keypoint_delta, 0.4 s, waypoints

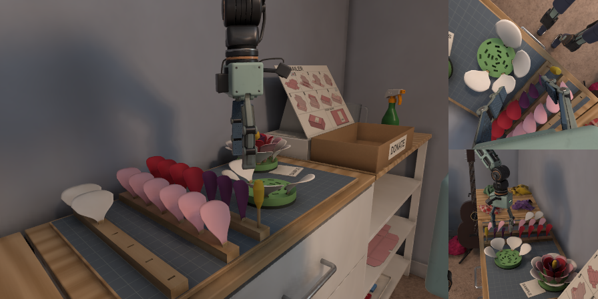R 34 159 590, -1 100 1, 17 1 -99, 89. Base. Camera 1108, -1 25 97, 100 3 0

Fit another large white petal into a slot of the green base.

R419500494440502466561500529 B500500500
